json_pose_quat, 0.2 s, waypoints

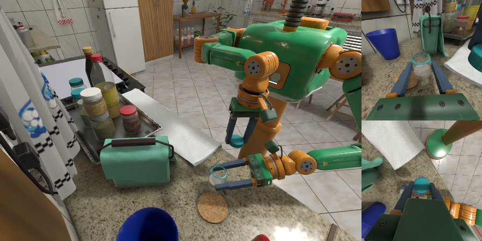R 337 56 142, 1 -1 -100, -77 64 -1, 43. L 439 75 68, 72 -63 -29, -66 -75 1, 50. Camera 714 209 509, -53 -57 -63, -73 68 1
{"right": {"position": [0.337, 0.056, 0.142], "rotation": [0.000, 0.424, -0.906, 0.008], "gripper": 0.043}, "left": {"position": [0.439, 0.075, 0.068], "rotation": [0.212, 0.752, -0.281, 0.557], "gripper": 0.050}}

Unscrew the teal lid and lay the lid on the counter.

{"right": {"position": [0.337, 0.057, 0.142], "gripper": 0.033}, "left": {"position": [0.442, 0.076, 0.069], "rotation": [0.205, 0.755, -0.272, 0.560], "gripper": 0.041}}
